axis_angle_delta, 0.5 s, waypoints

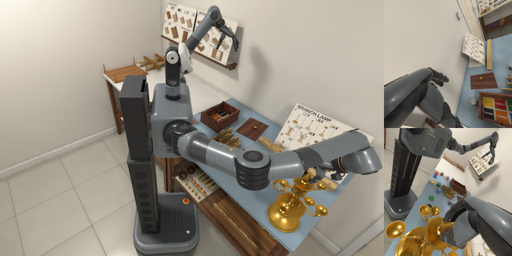R 566 -321 309, -1 0 -100, -32 95 1, 19, tips 17 29 123, 25 65 124, 6 64 124, -13 40 61. L 400 548 496, 0 0 -100, -98 20 0, 96, tips 17 13 122, 29 -106 123, 6 -107 125, -18 -107 121. Base. Camera 40 -809 966, 10 77 -63, 100 -8 5

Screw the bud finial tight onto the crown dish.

right position: 0.0 0.0 0.0; rotation: 0.00 0.00 -1.00 53.4; gripper: 0.4; thumb: 0.2 1.2 -0.3; index: 0.0 -0.5 -0.1; middle: 0.0 -0.3 -0.1; ring: 0.0 0.1 -0.4
left position: -0.1 0.0 0.0; rotation: 0.02 1.00 0.02 0.1; thumb: 0.0 0.0 0.0
base: 0.0 0.0 0.0
